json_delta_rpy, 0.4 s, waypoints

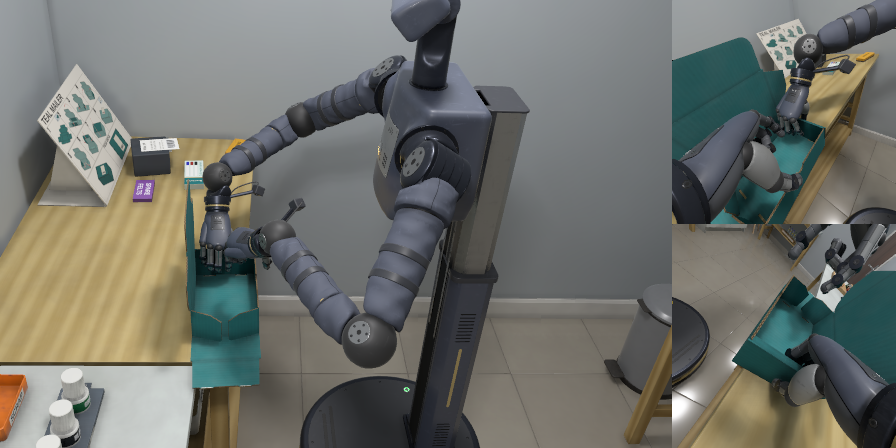R 478 -84 832, 0 0 -100, -2 100 0, 3, tips 18 35 123, 25 53 125, 4 54 125, -12 58 120, -27 55 109. L 408 32 944, -13 -42 -90, -83 55 -13, 43, tips 15 -7 125, 15 -87 125, 6 -43 74, -9 -40 66, -21 -39 60. Base. Camera 396 1326 1880, -11 -83 -54, -99 9 7

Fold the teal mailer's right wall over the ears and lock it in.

{"right": {"position": {"x": 0.1, "y": -0.7, "z": -5.5}, "rotation": {"roll": -0.1, "pitch": 0.2, "yaw": 0.0}, "grip": 0.00, "thumb": {"thumb_x": 1.2, "thumb_y": 27.1, "thumb_z": -11.9}, "index": {"index_x": -5.4, "index_y": -15.4, "index_z": -6.3}, "middle": {"middle_x": 0.5, "middle_y": -8.0, "middle_z": -3.6}, "ring": {"ring_x": 0.0, "ring_y": -0.2, "ring_z": -0.1}, "little": {"little_x": -0.1, "little_y": -0.1, "little_z": 0.2}}, "left": {"position": {"x": -5.8, "y": -52.6, "z": -2.8}, "rotation": {"roll": 16.6, "pitch": -4.5, "yaw": 4.9}, "thumb": {"thumb_x": 0.0, "thumb_y": -0.1, "thumb_z": 0.0}, "index": {"index_x": 0.2, "index_y": -0.4, "index_z": 0.0}, "middle": {"middle_x": 0.0, "middle_y": 0.0, "middle_z": 0.1}, "ring": {"ring_x": 0.0, "ring_y": 0.0, "ring_z": 0.1}, "little": {"little_x": 0.6, "little_y": -0.1, "little_z": -0.6}}}
